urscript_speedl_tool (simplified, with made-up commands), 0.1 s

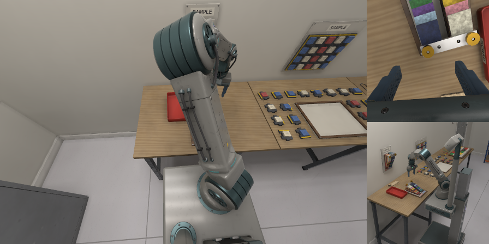R 165 511 528, 0 100 1, -99 0 15, 80. Base. Head -5 56. Camera 695, 0 83 56, 100 0 0

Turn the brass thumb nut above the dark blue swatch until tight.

speedl(in_tool([0.000, 0.000, -0.101, 0.00, 0.00, 0.00]), a=5)
rq_move(70)
set_base([0.000, 0.000, 0.00])
set_head([0.00, 0.00])
